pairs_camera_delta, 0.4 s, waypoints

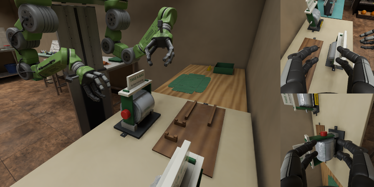R -167 -5 611, 71 67 -19, -44 64 63, 54, tips 18 -35 147, 18 35 147, -18 36 147, -18 -36 147. L 74 -139 586, -23 92 -32, -93 -10 36, 50, tips 18 33 147, 18 -33 147, -18 -33 147, -18 33 147. Base. Camera 400, -4 -91 -41

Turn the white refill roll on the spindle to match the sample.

done
